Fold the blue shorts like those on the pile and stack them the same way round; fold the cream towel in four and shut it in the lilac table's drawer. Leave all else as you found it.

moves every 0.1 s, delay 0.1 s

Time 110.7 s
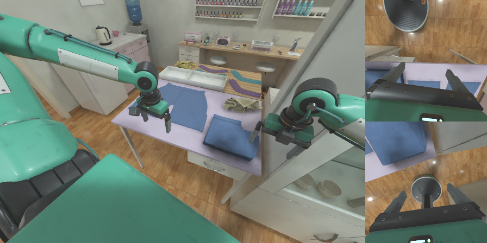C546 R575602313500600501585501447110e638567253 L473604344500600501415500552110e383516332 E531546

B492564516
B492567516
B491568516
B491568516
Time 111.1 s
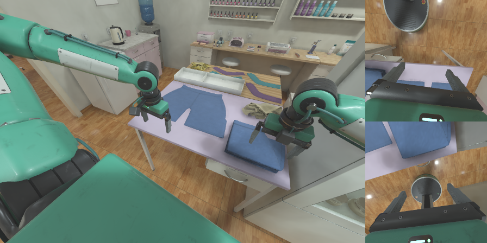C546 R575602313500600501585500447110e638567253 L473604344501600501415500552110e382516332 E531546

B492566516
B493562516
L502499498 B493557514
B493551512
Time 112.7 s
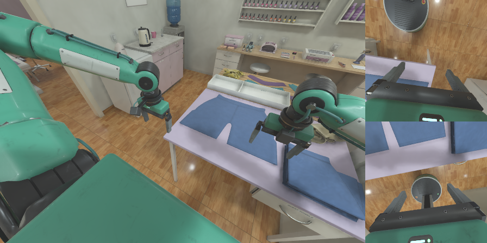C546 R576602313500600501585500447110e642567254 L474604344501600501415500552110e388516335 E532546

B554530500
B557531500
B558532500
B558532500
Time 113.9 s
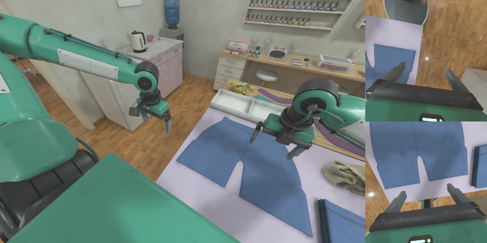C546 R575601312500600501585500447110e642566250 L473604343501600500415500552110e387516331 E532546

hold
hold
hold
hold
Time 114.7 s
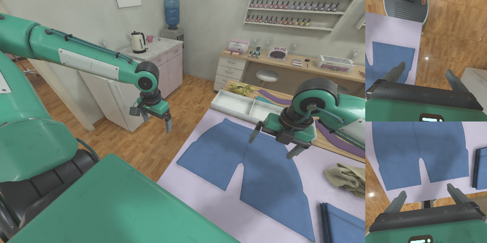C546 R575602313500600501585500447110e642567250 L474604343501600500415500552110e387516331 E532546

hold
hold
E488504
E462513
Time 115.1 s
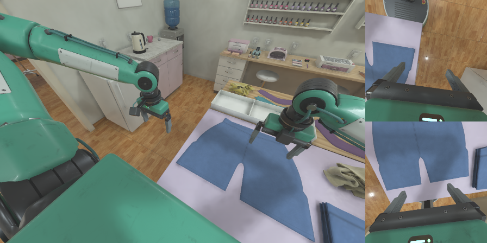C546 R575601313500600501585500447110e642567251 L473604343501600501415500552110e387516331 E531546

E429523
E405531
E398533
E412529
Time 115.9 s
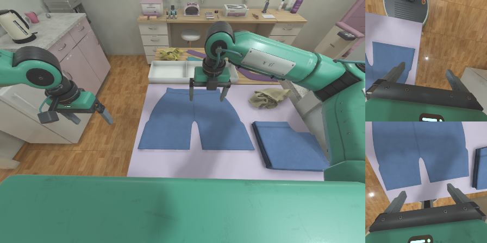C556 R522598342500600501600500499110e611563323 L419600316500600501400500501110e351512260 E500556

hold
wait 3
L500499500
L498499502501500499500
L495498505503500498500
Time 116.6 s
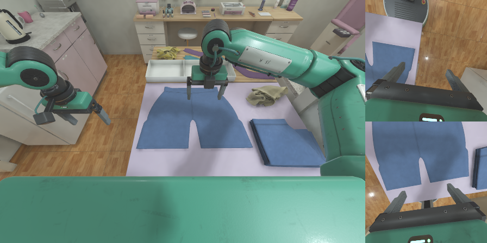C556 R521598342500600501600500499110e610563324 L418600316500600501400500500110e350513259 E500556

L492498509504500498500e495506493
L489497513505501498500e495506492
L486497516506501497500e492511488
L483498518508501496500e490517485
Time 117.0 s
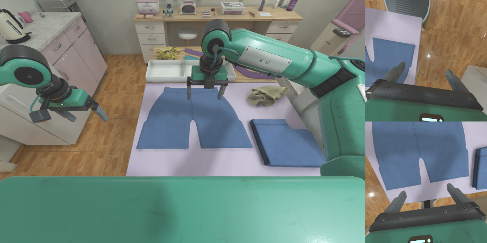C556 R521598342500600501600500499110e610563324 L414600320504600507400504501110e347518254 E500556

L480499520509501496500e489521484
L477500522509502496500e488525484
L475502524510503495500e489529484
L475504525511504496500e489532485
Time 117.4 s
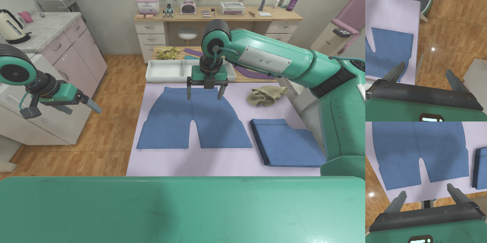C556 R521598342500600501600500499110e610563324 L404600330511597519401511504110e342529246 E500556

L475507526512504496500e490536487
L475510527513505497500e491541489
L477514528513506498500e493545494
L482518529513508498500e495549499
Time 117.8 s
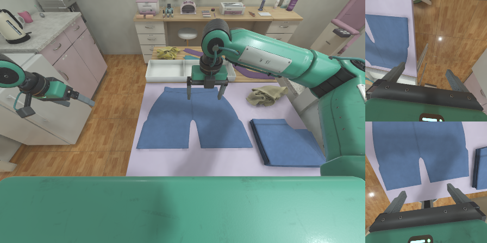C556 R521598342500600501600500499110e610563324 L393604342519592535402515514110e338547241 E500556

L487522531513509499500e498554505
L494524534513511501500e501558511
L502528536513513502500e506559520
L512529540513515505500e510557527
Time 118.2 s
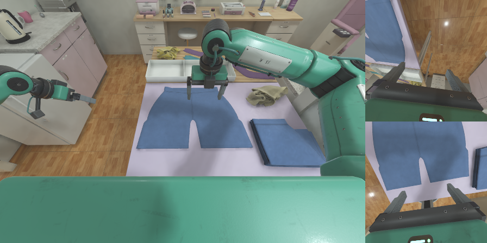C556 R521598342500600501600500499110e611563324 L388614357526584548406512531110e338569245 E500556

L521533541513519509500e515553536
L531536541512524513500e519548541
L540537540512529516500e524543547
L548534540513532519500e528536551
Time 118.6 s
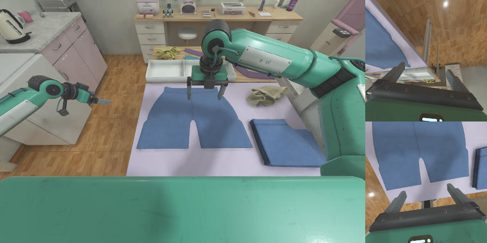C556 R521598342500600501600500499110e611563324 L397630375531579553420491560110e346590262 E500556

L555529540513533522500e531529554
L561523539514534524500e535521557
L564517538514535525500e538513558
L565511536515536527500e540505557
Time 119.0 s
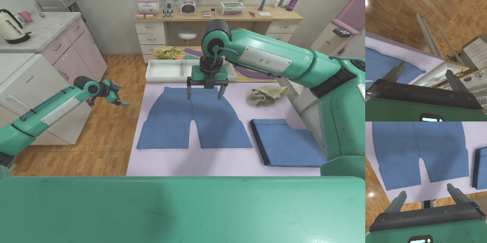C556 R521598342500600501600500499110e610563324 L421642392532579552467457584110e360599285 E500556

L562506534515536529500e541499555
L556502531515535530500e541493551
L549499528514533531500e540489545
L542495525513531531500e538484540
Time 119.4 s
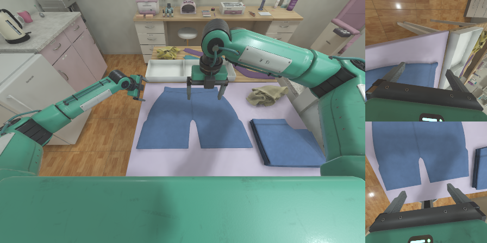C556 R521598342500600501600500499110e610563323 L446645407525580554534440573110e377596306 E500556

L535492523512529531500e536483535
L530489522512527529500e533481531
L526488520511524527500e531481527
L523485519510521526500e530481523
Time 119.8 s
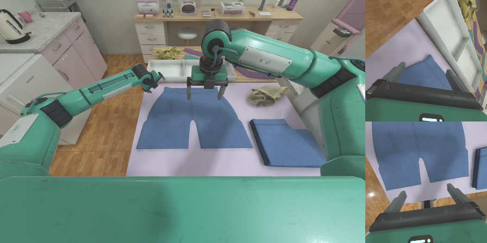C556 R521598342500600501600500499110e610563323 L461642418513579560582457538110e390588320 E500556

L519485516509518524500e527483519
L516485514508515521500
L513486512506512517500
L510487510505510514500
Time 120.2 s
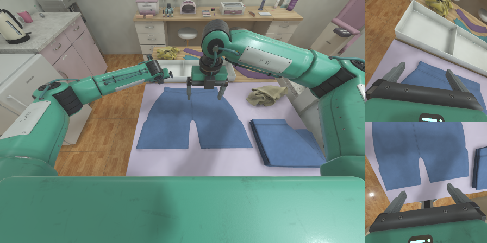C556 R521598342500600501600500499110e610563323 L469637425503574567598486511110e400581326 E500556

L507490506504508511500
L504493503502505507500
L502495501501502503500
hold
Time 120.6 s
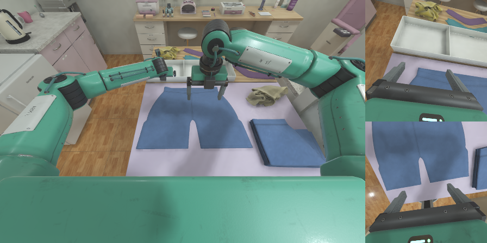C556 R521598342500600501600500499110e610563323 L472633428500571570600500500110e403578328 E500556

hold
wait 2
L499498498
hold
hold
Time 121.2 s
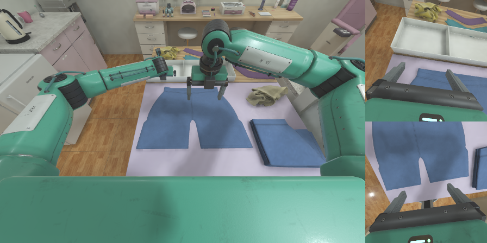C556 R521598342500600501600500499110e610563323 L471633428500571570600500500110e403578328 E500556

hold
R485510495502500500494e489492506 L500503499500500500494
R470521491505500500488e479493511 L501507500500500500488e505503501
R463525490506500500500 L500509500
R463524490506500500494 L499507500501500500494
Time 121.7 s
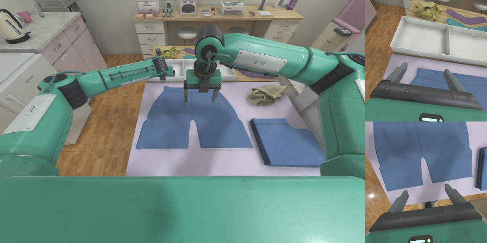C556 R513604340500600505600500499098e602561327 L472634428500571570600500500098e404578328 E500556

R464525489506500500500 L500509500
R464524489506499500494 L501507501500500500494
R464525489506499501500 L501508500
R464525490506500501494 L501508499500500500494
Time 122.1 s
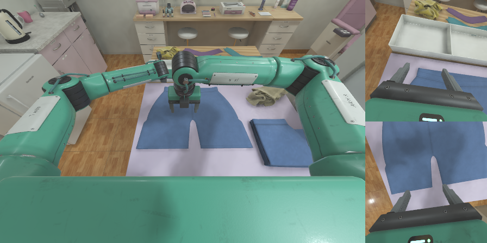C556 R497615336500599514600500500086e588567332 L472639429500571571600500500086e405581328 E500556

R465524490506500500500 L500508500
R465524490506500500494 L500508501500500500494
R464524489506500500500 L500508500
R465524489506500500494 L501508500500500500494
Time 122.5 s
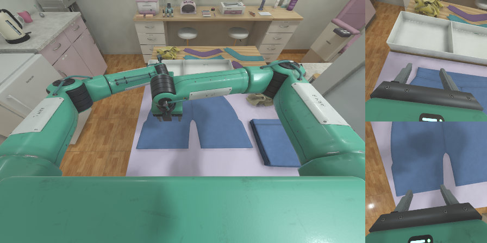C556 R482626332500598522600500500074e571572334 L472643429500571570600500500074e406583328 E500556

R465524489506500501500 L501508500
R465525490506499501494 L501508500500500500494
R465524490506499500500 L501508500
R465524490506500500494 L501508500501500500494
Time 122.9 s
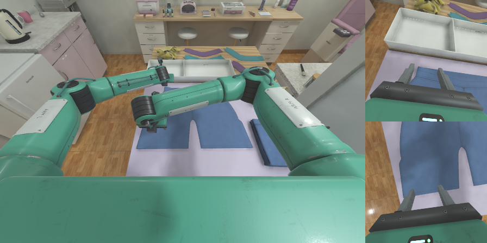C556 R466637328500595530600500500062e553578333 L472647430500571570600500500062e408585328 E500556

R465524490506500501500 L501507500
R465524490506500501494e464516489 L501507500500500500494
R466523489506500500500e463518486 L501508501
R468521490505500500500e465514486 L501508500
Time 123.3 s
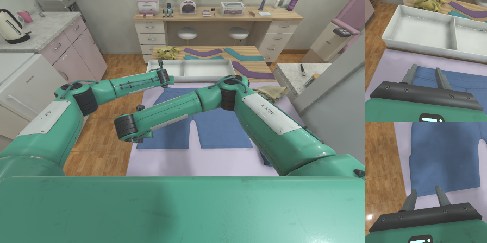C556 R451648324500592539600500500050e536585329 L472651431500571571600500500050e410587328 E500556

R480513494504499501500 L501504499
L501500499
hold
hold
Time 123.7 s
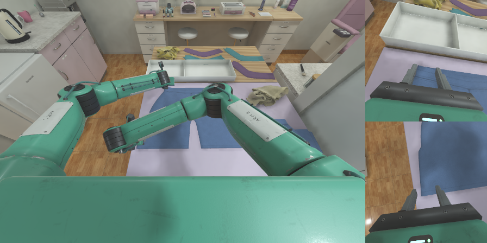C556 R444653323500590543600500500050e531586326 L472653431500571571600500500050e411588328 E500556

R501499499
hold
R501499498
hold
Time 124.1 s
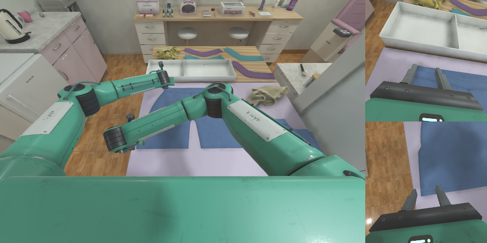C556 R444653323500590543600500500050e531586326 L472653431500571571600500500050e410588328 E500556

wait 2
L501499499
hold
R500503498 L500503499
R500511497 L498511500
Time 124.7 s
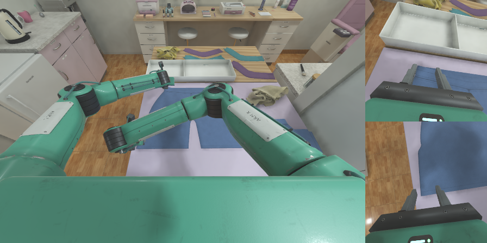C556 R444653322499590543600500500050e530586326 L472653431500571571600500500050e411588328 E500556

R500516496 L498517500
R500518497 L499518500
R500519497 L500518499
R501518498 L500518499
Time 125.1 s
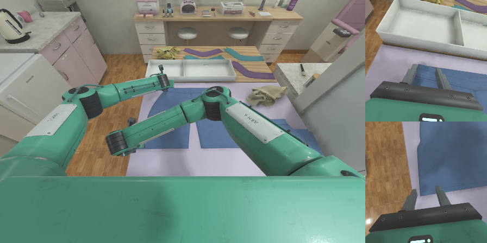C556 R443661321500591543600500500050e529590325 L471660432500571570600500500050e413592327 E500556

R501516499 L500515499
R501511499 L501511498
R501507499 L501506498
R501505499 L501504499
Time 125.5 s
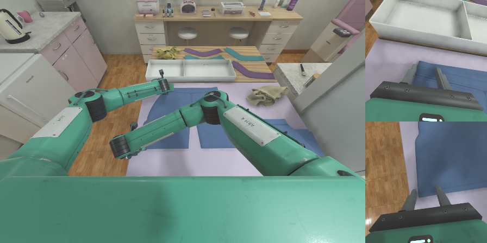C556 R443667321500590543600500500050e529593323 L471667432500571571600500500050e415595326 E500556

R501503499 L501502499
hold
hold
hold
hold
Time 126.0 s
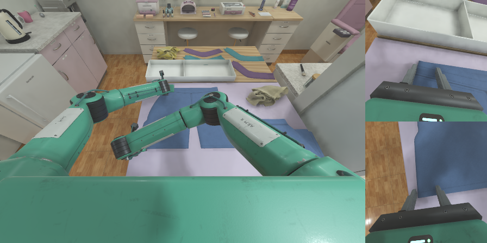C556 R443668321500590543600500501050e529593324 L471667432500571571600500500050e415595326 E500556

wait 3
R503500500500500500490 L502501498500500500490
R505500500500500500490 L504501498500500500490
R505500500500500500490 L505501499499500501490
R505500499500500500490 L504501499499500501490
R505500499 L504501499
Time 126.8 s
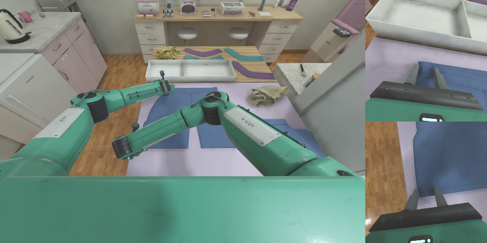C556 R445668322500590543600500501031e530593324 L473667432500571571600500500030e416596327 E500556

R504500499500500500490 L504501499500500500490
R505500499500500500490 L505501499500500500490
R505500499500500500493 L504501499500500501493
R505500500 L505501499
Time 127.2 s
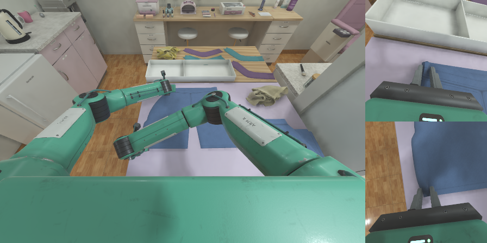C556 R446668322500590543600500501014e531593325 L474667432500571571600499500014e418596327 E500556

R505501500499501500493e506504500 L505501499500500500493
R505500499499501500493 L506502499500500500493
R505500499500500500495 L505502499
R504501499500500500495 L504502499
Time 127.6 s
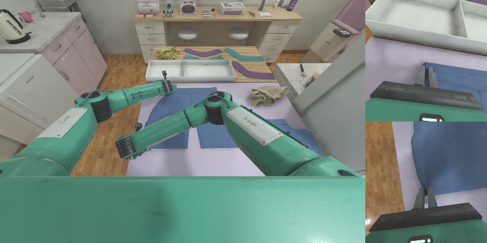C556 R448668322500591542600500500007e533594325 L476667432500570571600500500008e419596327 E500556

R502501499
hold
hold
hold
R503486499 L501496499
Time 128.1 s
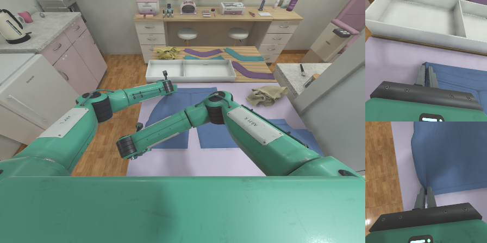C556 R449668322500591542600500500007e533594325 L476667432500570571600500500008e419596327 E500556

R506470499 L502490499
R508463499 L503485499
R509463499 L504483499
R511464498e512484508 L505482499500500500500
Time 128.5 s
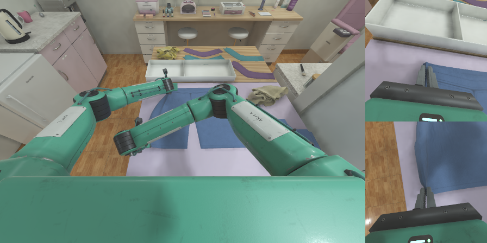C556 R451655321500591542600500500005e536586328 L477662432500571571600500500007e417593327 E500556

R513464499e514485508 L505484499
R516466499e516485508 L505484499
R517467500 L506484499
R520468500 L506484499
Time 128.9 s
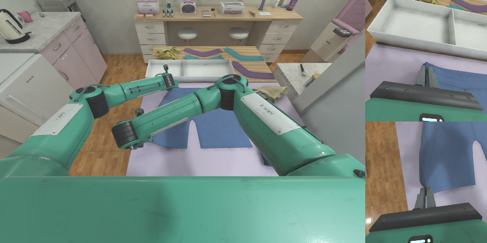C556 R458640321500591542600500500005e543579332 L479656431500571571600500500007e417590329 E500556

R521469499 L506486499
R523470499 L507485499
R526472499500500500500 L508485499
R528474499 L509485499
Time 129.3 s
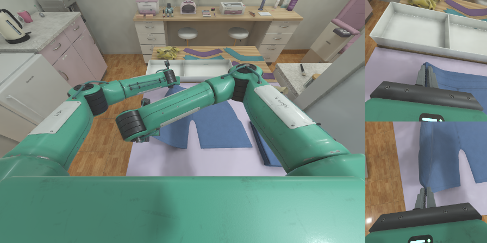C556 R467627321500591542600500500005e552571334 L482650431500571571600500500007e417588329 E500556

R529477499 L509486499
R530479499e528477503 L509487499
R531480499e529472502 L510487499
R533482499e533479500 L510487499
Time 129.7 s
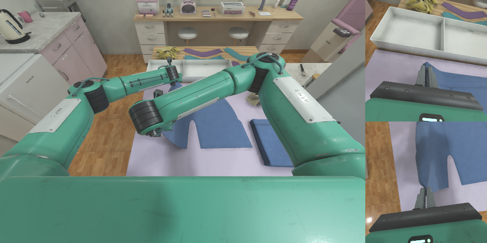C556 R480618321500591542600500500005e564562336 L486645431500571571600500500007e419585331 E500556

R532486499500500500500e534488498 L510489499e507498501
R521491499 L507493500e508495503
L503498499
hold
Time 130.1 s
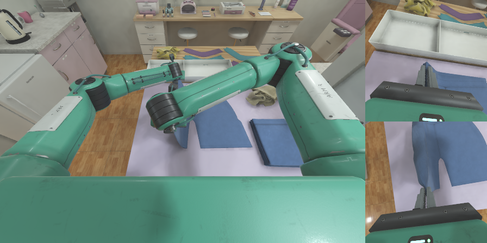C556 R489614322500591542600500500005e573558335 L488642432500571571600500500007e420583332 E500556

hold
hold
hold
L501498499
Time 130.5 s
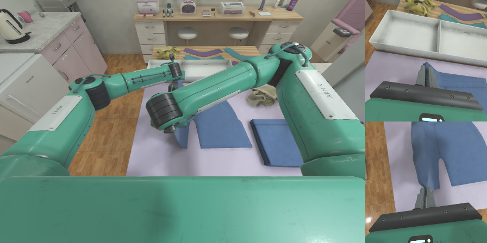C556 R489614321500591542600500500005e573558335 L488642431500571571600500500007e421583332 E500556

R500499498 L501498499
hold
hold
hold
B500499500
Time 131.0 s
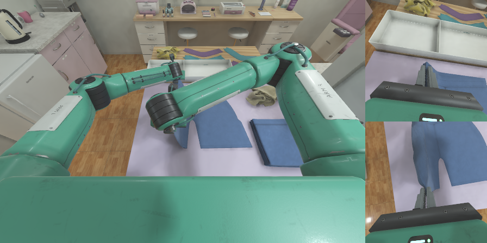C556 R489614321500591542600500500005e573558335 L488642431500571571600500500007e421583332 E500556

B500493500
B500480500
B500465501
B500453501
